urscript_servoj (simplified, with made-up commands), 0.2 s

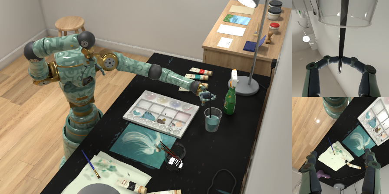R joints 155 5 -106 68 144 -103 -29, 356 38 1104, 0 0 -100, 0 100 0, 83, tips 0 -50 96, 0 49 97. L joints 21 64 7 56 -9 42 -18, 477 553 901, 96 -10 26, 10 99 0, 2, tips 0 7 84, 0 -6 85. Torso joints 219. Camera 1488 -122 1893, -73 26 -63, 35 94 -3
right: servoj([2.7134, 0.0910, -1.8520, 1.1947, 2.5208, -1.7941, -0.5001])
right: rq_move(0)
right: set_thumb([0.000, -0.050, 0.096])
right: set_index([0.000, 0.049, 0.097])
left: servoj([0.3747, 1.1088, 0.1231, 0.9707, -0.1602, 0.7274, -0.3092])
left: rq_move(248)
left: set_thumb([0.000, 0.007, 0.084])
left: set_index([0.000, -0.006, 0.085])
set_torso([0.219])

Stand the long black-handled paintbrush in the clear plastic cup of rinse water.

left: servoj([0.3831, 1.0987, 0.1171, 0.9554, -0.1633, 0.7393, -0.3190])
left: rq_move(255)
left: set_thumb([0.000, 0.004, 0.081])
left: set_index([0.000, -0.001, 0.081])
